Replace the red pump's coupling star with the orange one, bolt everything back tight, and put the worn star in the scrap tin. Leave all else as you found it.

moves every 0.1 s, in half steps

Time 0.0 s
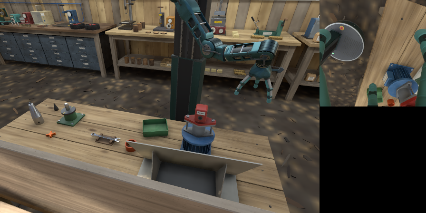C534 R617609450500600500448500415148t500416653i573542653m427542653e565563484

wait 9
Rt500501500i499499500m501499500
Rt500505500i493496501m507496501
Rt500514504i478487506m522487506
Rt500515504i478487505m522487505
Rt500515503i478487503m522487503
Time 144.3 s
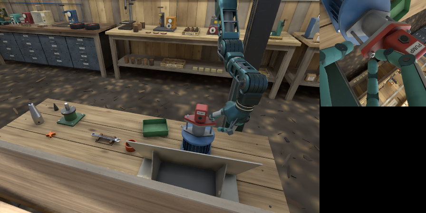C534 R559617406465572560464430562032t500454652i512507652m488507653e575553448

R501516502499518498500
R506512506499472498500
R508506509498440501500
R511504512498424501500i500500501m501499499
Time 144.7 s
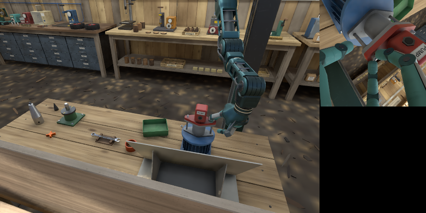C534 R559619406459572555457431558034t500454652i513507652m487508653e577556450

R508502512500422500500m503499498
R506502513503422501500i498499500m503498497
R503502512503422501500i496497499m503498498
R502502513501422502500i494496498
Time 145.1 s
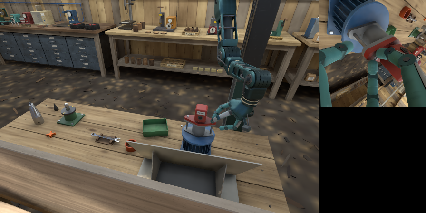C534 R560619408435572524433431526034t500454652i514508654m488507651e581568464

R502502513500420500500i493496496m502499500
R499502513502422499500i492496495m502499501
R494504513503422501500i494496496m503498501
R493504514501422502500
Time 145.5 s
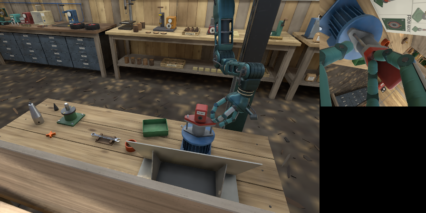C534 R560618409432572485429431485032t500454652i510506651m487508653e581576480

R493502512501428502500i499499499
R496492508503454501500i501500500m506497497
R499484503503490501500i502501501m506497496
R503488493500544500500m499501499
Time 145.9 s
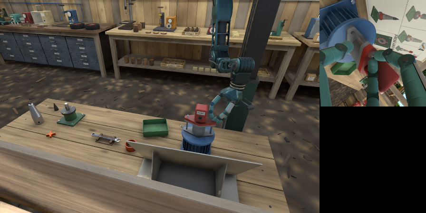C534 R560617410441572464438431463029t500454652i510506651m491505652e579579488

R504496485500590500500
R505498482500610500500
R502498482500614500500
R496500483500614500500
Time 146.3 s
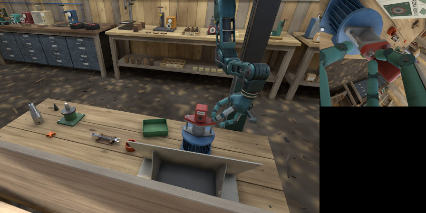C534 R560616408432572514430430515032t500454652i512507652m488507652e582570468

R491500487502616499500
R489504491499614498500
R488508493499606498500
R493514497499568498500
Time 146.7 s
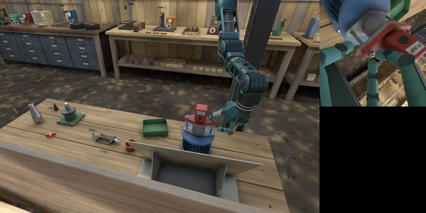C534 R559617406465572560464430562033t500454652i512507652m488507652e575554448

R498516501500520500500
R507512507500470500500
R511504509498438501500
R511504512500424500500
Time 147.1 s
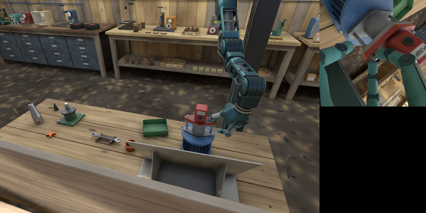C534 R559619406458572555457431558034t500454652i513507652m487507652e577556450

R506502513500422500500i499500500m502499500
R504502514500422500500i498499500m502499501
R504502514500422500500m503498501
R503502512503422501500i497498500m504498500
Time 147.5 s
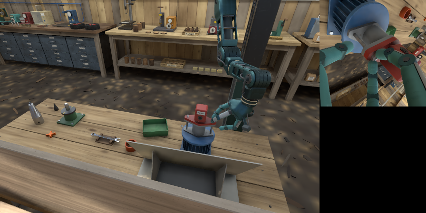C534 R560619407437572528435431531034t500454652i513507653m487508654e581568464

R502502513503420501500i496498499m505497498
R499504513501420502500i495497498m504497497
R496504512500422500500i495497497m502499498
R493504512500422500500i497498497m501499498
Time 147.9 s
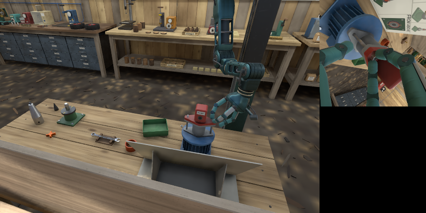C534 R560619409432572485429431485034t500454652i512507653m487507653e581577480

R493502512501426502500
R497492509503454501500i499499498m502499498
R499482503503482501500m503498497
R500486500m502499498
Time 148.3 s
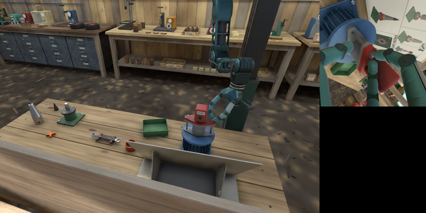C534 R560617410442572463439431462031t500454652i511506651m488507651e579580488

Ri501501501m500500501
hold
Rm499501502
hold
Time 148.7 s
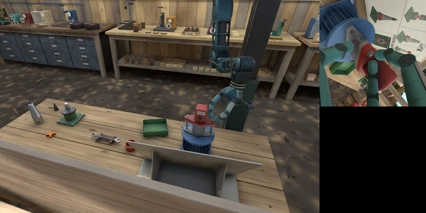C534 R560616410441572463439431461032t500454652i512507652m488507652e579580488

Ri501500501
R502500496500526500500
R505500489500572500500
R505498482500604500500
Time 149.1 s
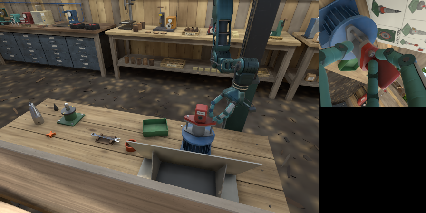C534 R560616410434572478432431477033t500454652i512507653m488507653e581577482

R504498481500614500500
R498500482500614500500
R493500486499614498500
R491502489499614498500
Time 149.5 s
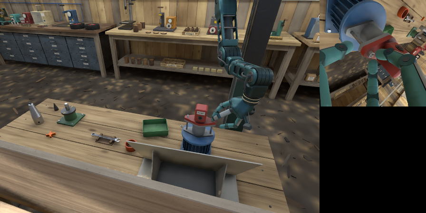C534 R560616407440572535438430536033t500454652i512507653m488507653e580564459

R487504492499614498500
R489510495500590500500
R496516498500544500500
R505516504498494501500
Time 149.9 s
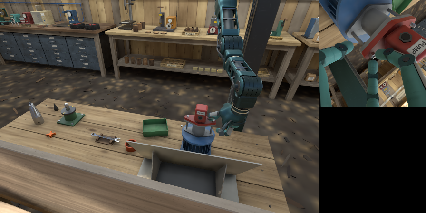C534 R558617406471571564470430565033t500454652i512507653m488507653e574551445

R509508506497452499500
R509504511500428500500m501499499
R509502513500422500500i499499499
R506502513500422500500i498499499m503498498
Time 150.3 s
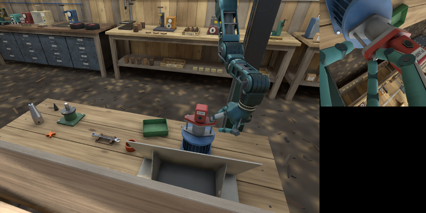C534 R560619407448572545446431548034t500454652i513508653m487507652e579561455

R504502514501420502500i497498498
R504502514501420502500i496497498m503498499
R502502513503422501500i495497498
R500502514503422501500i494497497m503498500
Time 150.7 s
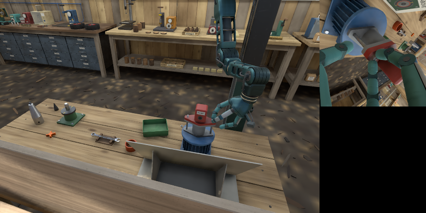C534 R560619408431572510429431511033t500454652i513507652m488507652e582572470

R497502514501422502500
R494502513500422500500
R494502513502422499500
R495496511503438501500
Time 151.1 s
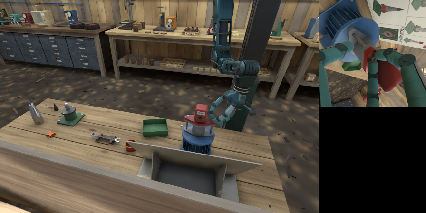C534 R560618409435572475432431476033t500454652i511507652m488507653e580579485

R496486505501468502500
R501484497501516502500i502501501m499500499
R505492489501570502500i504502503m498501500
R507498481500604500500i504502502
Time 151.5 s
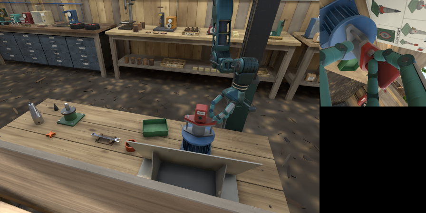C534 R559616410437572471434430471030t500454652i510506651m490506652e581578482

R504500481500614500500
R499500484500616500500
R494500487499614498500
R489500488499614498500
